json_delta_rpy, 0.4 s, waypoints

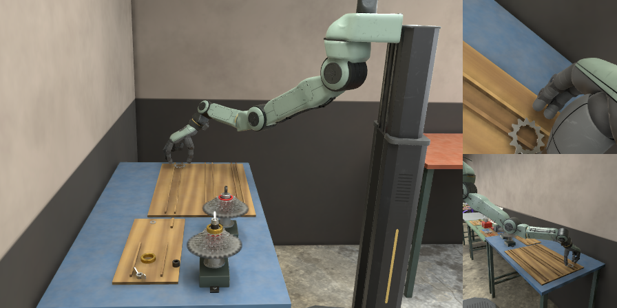R 711 -415 49, 1 2 -100, 98 20 1, 63, tips 19 15 149, 30 97 150, 8 97 150, -13 48 80. Base. Camera 298 1452 678, 9 -95 -30, -99 -10 2

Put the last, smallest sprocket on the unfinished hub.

{"arm": {"position": {"x": 2.5, "y": 0.7, "z": -21.9}, "rotation": {"roll": 0.0, "pitch": 0.5, "yaw": -0.5}, "thumb": {"thumb_x": 0.0, "thumb_y": -0.1, "thumb_z": 0.1}, "index": {"index_x": 0.0, "index_y": -0.2, "index_z": 0.0}, "middle": {"middle_x": -0.4, "middle_y": 0.2, "middle_z": 0.1}, "ring": {"ring_x": 0.0, "ring_y": 0.4, "ring_z": -0.1}}}
